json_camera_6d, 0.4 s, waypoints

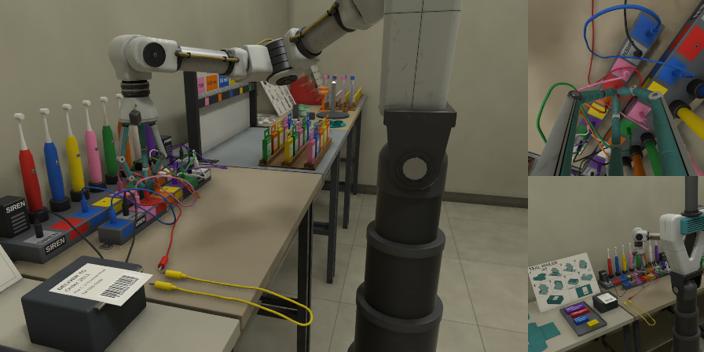R -276 18 957, 1 95 31, -95 -8 29, 2, tips 0 -5 199, 7 5 200, -7 4 200. Base. Camera 391, -1 -95 -31
{"arm": {"position": [-0.276, 0.018, 0.957], "rotation": [-0.299, 0.303, -0.905, -0.954, -0.082, 0.288], "gripper": 0.002, "thumb": [0.000, -0.005, 0.199], "index": [0.007, 0.005, 0.200], "middle": [-0.007, 0.004, 0.200]}, "base": [0.000, 0.000, 0.000]}

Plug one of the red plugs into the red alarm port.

{"arm": {"position": [-0.274, 0.036, 0.963], "rotation": [-0.299, 0.304, -0.905, -0.954, -0.079, 0.288], "gripper": 0.004, "thumb": [0.000, 0.007, 0.195], "index": [-0.009, -0.005, 0.193], "middle": [0.007, -0.004, 0.194]}, "base": [0.000, 0.000, 0.000]}
